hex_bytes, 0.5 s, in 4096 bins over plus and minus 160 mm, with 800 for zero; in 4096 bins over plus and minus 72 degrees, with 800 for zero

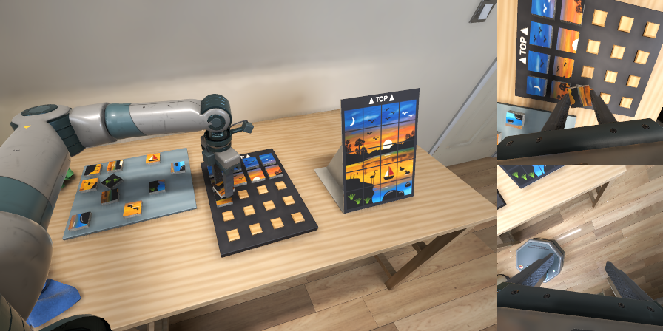R 538 337 100, 0 100 0, 96 0 -29, 128. L -78 542 465, 0 100 0, 60 0 -80, 50. Base. Head 17 44. Camera 611, 0 70 72, 100 0 0

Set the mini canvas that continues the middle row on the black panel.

8018068038008008000009C98BB87480480995CA90800800800800800
